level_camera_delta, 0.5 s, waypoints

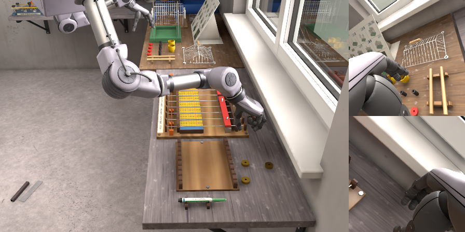R 246 649 952, -2 100 -2, 99 2 11, 36, tips 15 21 124, 23 72 125, 5 73 125, -11 40 66, -27 38 60. L -178 553 1790, 0 100 0, -86 0 -50, 96, tips 15 12 123, 26 -105 124, 5 -106 125, -16 -106 122, -40 -102 103. Base. Camera 743, -1 53 85, 100 1 0

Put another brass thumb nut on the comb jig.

R488534422503442498501t500499500i500500500m500500500r500500500l500500499 L500500500500500500500t500500500i500500500m500500500 B500500500
